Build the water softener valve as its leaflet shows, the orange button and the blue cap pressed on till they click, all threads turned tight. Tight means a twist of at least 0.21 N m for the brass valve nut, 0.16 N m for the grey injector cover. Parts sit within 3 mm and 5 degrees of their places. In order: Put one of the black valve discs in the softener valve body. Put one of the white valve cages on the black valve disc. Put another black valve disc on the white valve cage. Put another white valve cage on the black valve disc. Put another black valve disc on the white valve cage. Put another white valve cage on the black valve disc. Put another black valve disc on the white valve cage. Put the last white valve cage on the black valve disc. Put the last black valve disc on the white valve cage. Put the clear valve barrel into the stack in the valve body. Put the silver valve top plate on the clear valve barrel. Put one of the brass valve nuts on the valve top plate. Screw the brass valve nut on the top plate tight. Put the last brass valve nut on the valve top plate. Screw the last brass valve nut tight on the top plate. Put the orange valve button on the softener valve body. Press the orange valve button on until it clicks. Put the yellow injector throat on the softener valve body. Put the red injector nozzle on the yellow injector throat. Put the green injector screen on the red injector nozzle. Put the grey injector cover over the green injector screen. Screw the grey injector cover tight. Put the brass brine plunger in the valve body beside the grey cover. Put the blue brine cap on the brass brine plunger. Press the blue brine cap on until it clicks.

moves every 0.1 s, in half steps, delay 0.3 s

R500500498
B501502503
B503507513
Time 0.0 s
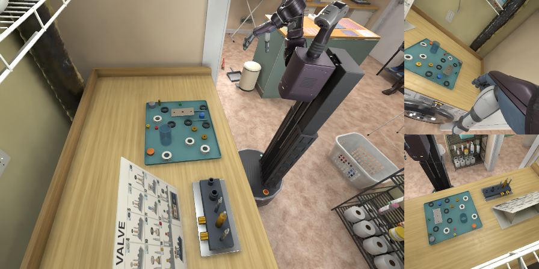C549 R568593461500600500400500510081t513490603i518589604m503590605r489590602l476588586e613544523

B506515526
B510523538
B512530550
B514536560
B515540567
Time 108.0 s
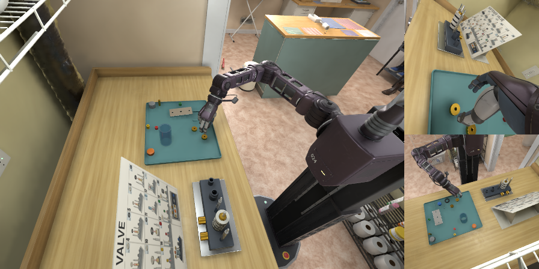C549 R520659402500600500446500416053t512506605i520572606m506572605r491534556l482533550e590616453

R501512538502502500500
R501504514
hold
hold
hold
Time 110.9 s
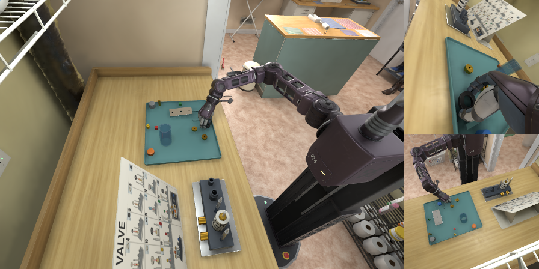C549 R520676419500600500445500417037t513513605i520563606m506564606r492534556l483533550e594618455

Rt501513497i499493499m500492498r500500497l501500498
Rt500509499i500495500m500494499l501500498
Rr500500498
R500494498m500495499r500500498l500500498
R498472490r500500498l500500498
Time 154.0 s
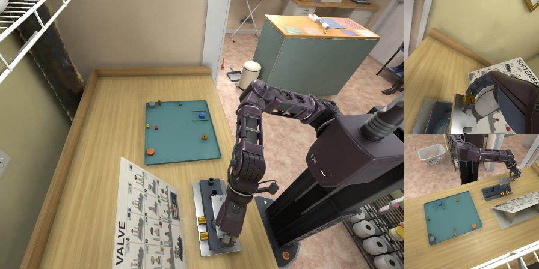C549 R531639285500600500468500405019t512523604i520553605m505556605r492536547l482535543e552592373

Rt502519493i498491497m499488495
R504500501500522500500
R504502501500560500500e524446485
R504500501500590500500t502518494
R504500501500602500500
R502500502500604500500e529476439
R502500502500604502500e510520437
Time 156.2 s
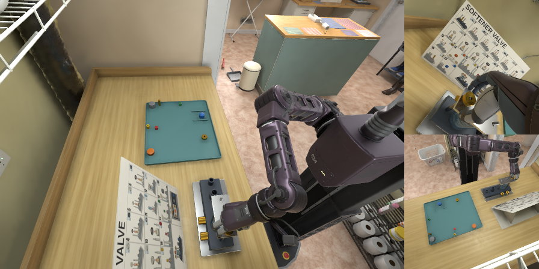C549 R531639286500600500401500485044t512511605i520568605m505568605r492534554l482533549e559585357

hold
hold
hold
R491500498
R481500496
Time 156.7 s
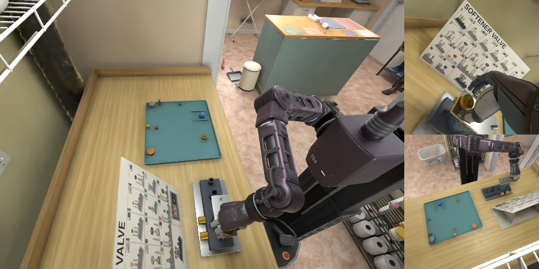C549 R529639286500600500401500485044t512511605i520568605m506568605r492534555l482533550e559585357

R483500487
R490500482
R488500480
R483500485500500500500t501506499
R478500494t501508499
R474500503t500510499
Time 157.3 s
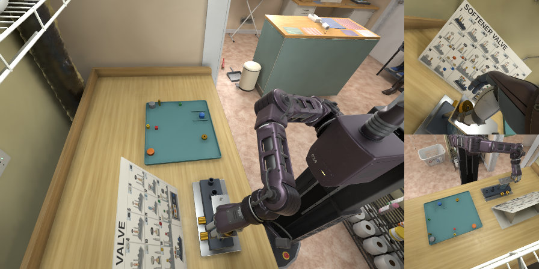C549 R526639283500600500401500485049t512506605i520568605m506568605r492534555l482533550e560588354

R476500513t499511499e490514512
R482500522t496512499e486514521
R491498528t493509499e487506527
R500500531
R514500528t489498501
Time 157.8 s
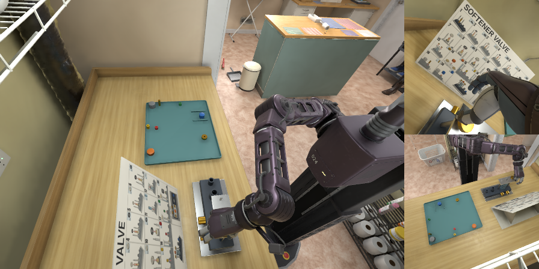C549 R521639282500600500401500485044t520511604i520568605m506568605r492534555l482533550e558591354

R522500520t490493501
R528500507t493490502
R527500495t497488501
R522500486t500490501
R517500480t503491501
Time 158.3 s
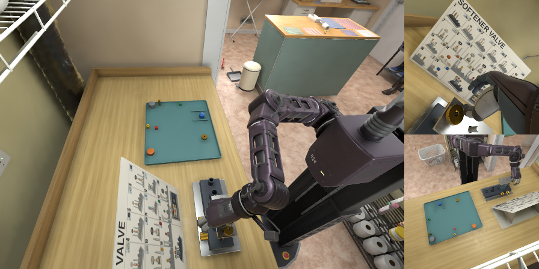C549 R522639288500600500401500485036t509519603i520568605m506568605r492534555l482533550e557590359

R510500476t506495501
R500500478t507498501
R490500482t508502500
R483500487t506504500
R478500494t505508500
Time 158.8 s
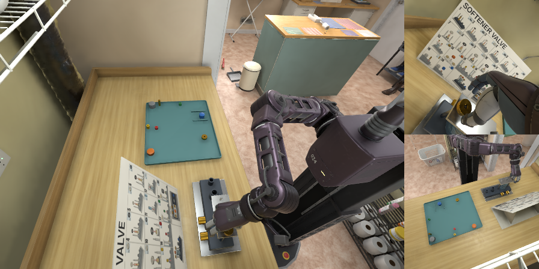C549 R526639284500600500401500485050t507505604i520568605m506568605r492534555l482533550e558590355

R478500502t501509500
R480500512t499510500
R483500520t496511500
R491500526t494510500
R500500531t492508500
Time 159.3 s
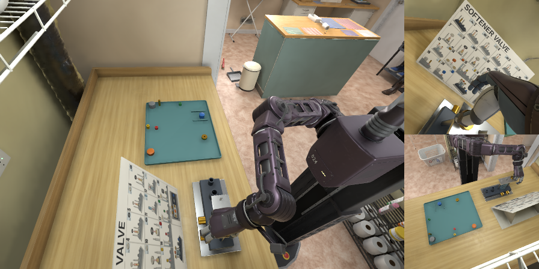C549 R522639282500600500401500485050t519505604i520568605m506568605r492534555l482533550e558592353

R510500531t490503500
R519502525t488496500
R527502513t486490501e500488512
R531502500t488486501
R528502486t492483501
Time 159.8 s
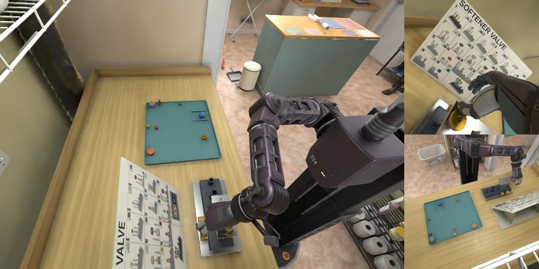C549 R521639287500600500401500486030t519525603i520568605m506568605r492534555l482533550e556591358

R522502477t498485501
R510500476t502490500
R498500478t505495500
R490500482t506499500
R485500487t508503501
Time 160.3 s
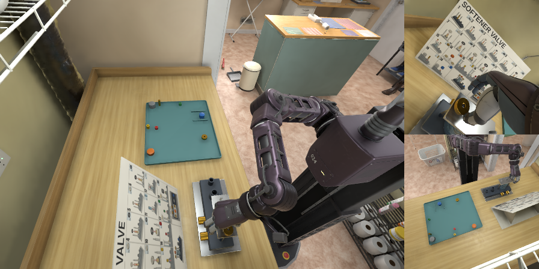C549 R526639285500600500401500485047t504508604i520568605m506568605r492534555l482533550e558590356

R480500494t506506501
R476500503t504508501
R476500513t502511500
R481500520t499513500
R489500527t495515500
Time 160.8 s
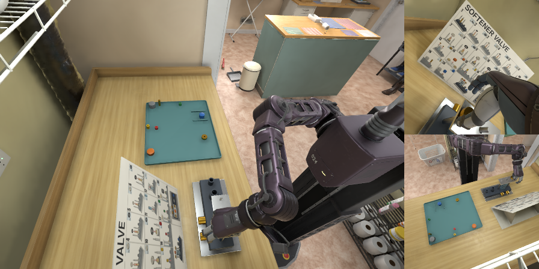C549 R523639282500600500401500485054t514501604i520568605m506568605r492534555l482533550e559592353

R496500531t494514500
R504502532t490512500
R512502528t485509500
R516502521t482504501
R517502515t479499501
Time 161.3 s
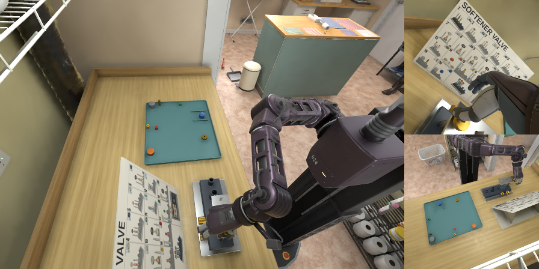C549 R522639284500600500401500486043t529512604i520568605m506568605r492534555l482533550e557591357

R518502509t477494501
R516502501t475489501
R511502496t474484501
R505502493t473482500e507500482
R493502495t472485497
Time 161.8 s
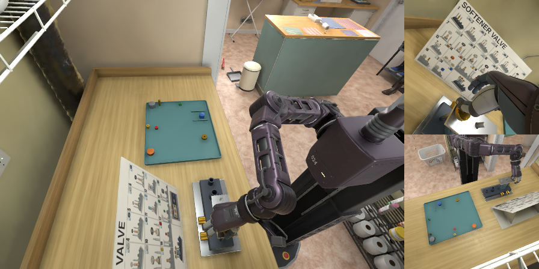C549 R525639284500600500401500486029t527526602i520568605m506568605r492534555l482533550e557590357

R481500498t476492496
R474500501
R473500507t492505498
R472500516t496511499
R473500520t500515500
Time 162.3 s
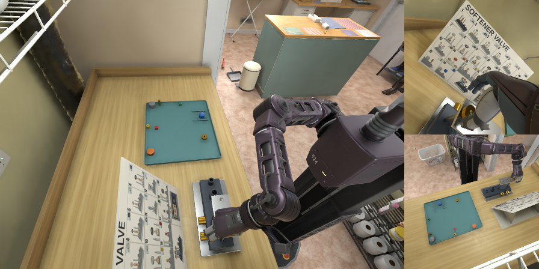C549 R525639281500600500401500486055t499500602i520568605m506568605r492534555l482533550e559591353

R483500520t507516501
R500502518t512511502
R514498518t515502503
R521498514t513498502
R524498506t509497502
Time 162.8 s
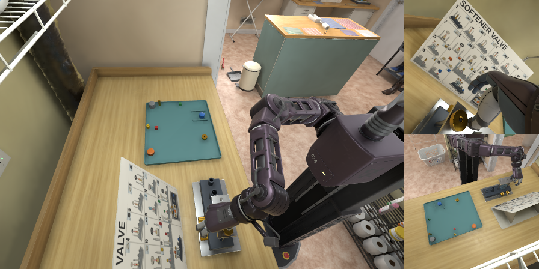C549 R520639285500600500401500485043t497512602i520568605m506568605r492534555l482533550e557591357

R524500495t507496501
R524500485t507495501
R520500480t508496501
R515500481t509497501
Rt510500500
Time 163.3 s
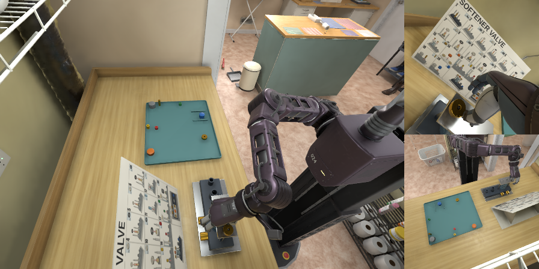C549 R524639288500600500401500485042t508513604i520568605m506568605r492534555l482533550e557590359

Rt508503500
Rt503504500
hold
Rt499505500
R501500496t498505500
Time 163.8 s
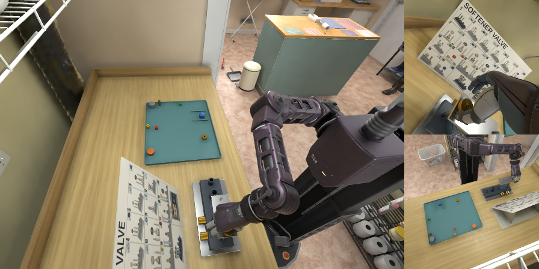C549 R526639285500600500401500485048t518507605i520568605m506568605r492534555l482533550e557590357

R497500486t497506499
R492500481t496506499
R486500478t497507499
R476500480t498509499
R464500483t498510500
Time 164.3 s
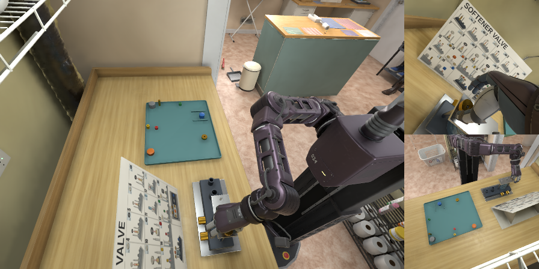C549 R526639284500600500401500485048t515507605i520568605m506568605r492534555l482533550e558591354

R461500498
R467500519t498502500e496496513
R483498538t500497500e487490535
R501496547t500495500e483486548
R519498543
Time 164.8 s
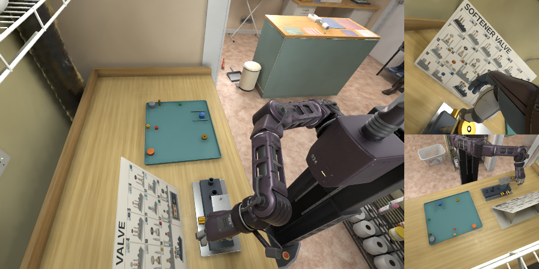C549 R518640280500600500401500485039t513516604i520568605m506568605r492534555l482533550e559593352

R531498535
R542500518
R547500503
R544498485
R533498471
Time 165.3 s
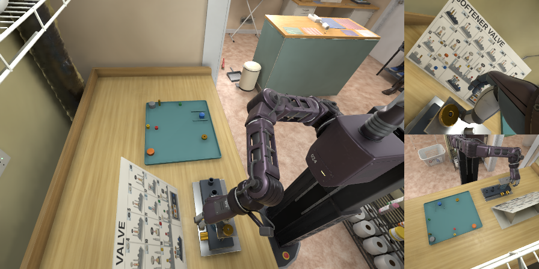C549 R521639291500600500401500485044t512511604i520568605m506568605r492534555l482533550e556590362

R521500469
R510500480
hold
R502498500
hold
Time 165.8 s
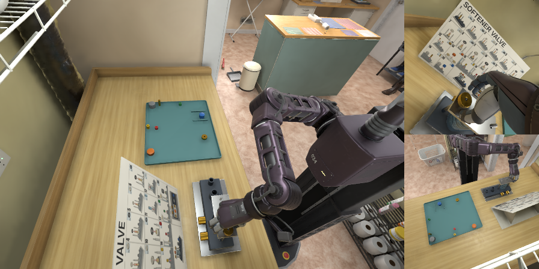C549 R529639286500600500401500485044t512511604i520568605m506568605r492534555l482533550e557589358

hold
R491498498
R480496494
R481496487
R490498482
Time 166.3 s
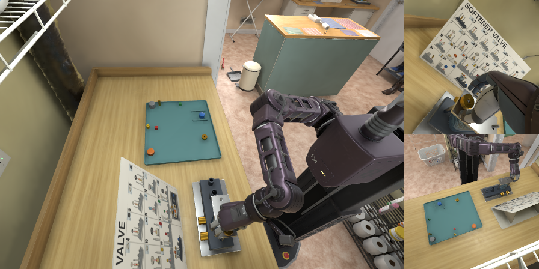C549 R529639286500600500401500485044t512511604i520568605m506568605r492534555l482533550e557589357

R488500482t501506500
R483500487t501507500
R479500496t501509500e505498493
R476500503t500511500e502500500
R476500513t498512500e496502509
